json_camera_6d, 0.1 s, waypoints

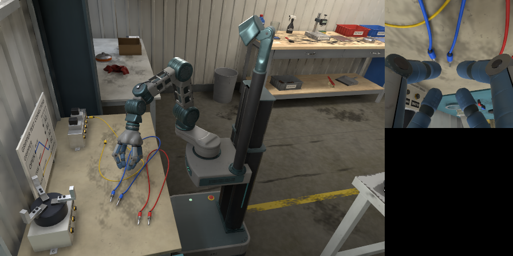R -292 165 1166, -16 99 1, 62 11 -78, 34, tips 0 -27 157, 27 0 157, 0 26 157, -26 0 157. Base. Camera 928, 7 -83 -56
{"arm": {"position": [-0.292, 0.165, 1.166], "rotation": [0.770, 0.116, 0.628, 0.618, 0.108, -0.778], "gripper": 0.034, "thumb": [0.000, -0.027, 0.157], "index": [0.027, 0.000, 0.157], "middle": [0.000, 0.026, 0.157], "ring": [-0.026, 0.000, 0.157]}, "base": [0.000, 0.000, 0.000]}

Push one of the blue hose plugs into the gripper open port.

{"arm": {"position": [-0.291, 0.176, 1.164], "rotation": [0.767, 0.115, 0.631, 0.623, 0.104, -0.776], "gripper": 0.033, "thumb": [0.000, -0.026, 0.157], "index": [0.027, 0.000, 0.157], "middle": [0.000, 0.027, 0.158], "ring": [-0.027, 0.000, 0.157]}, "base": [0.000, 0.000, 0.000]}
